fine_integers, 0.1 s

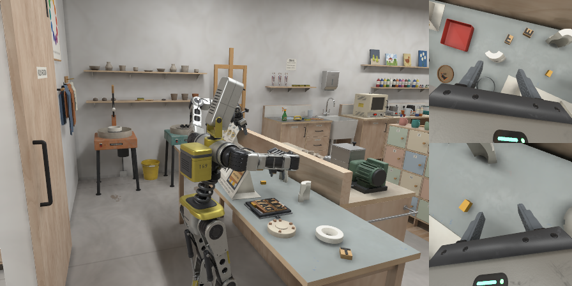R 559 50 99, 47 25 -85, 47 -88 0, 70. L 533 417 334, 48 19 -86, -6 -97 -25, 70. Base. Camera -732 -1317 745, 49 84 -23, 86 -50 2
55938,4990,9940,-28136,-6999,-8034,6975,53256,41698,33392,-28210,1677,-7064,7040,0,0,0

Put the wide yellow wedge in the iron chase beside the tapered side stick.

55823,4902,10038,-28124,-7000,-8081,6975,53114,41604,33411,-28192,1671,-7080,7040,2493,84,439
